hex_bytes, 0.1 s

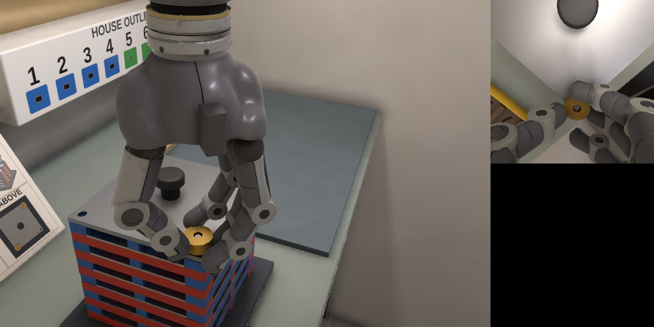R -36 262 307, 0 100 0, 94 0 35, 20, tips 0 -18 175, 30 6 174, 0 25 180, -30 8 174. Base. Camera 462, 2 51 86, 100 -4 0

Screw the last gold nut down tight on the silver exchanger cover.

8008008007F281783FF4780078E833800800800800892835800815803800800800
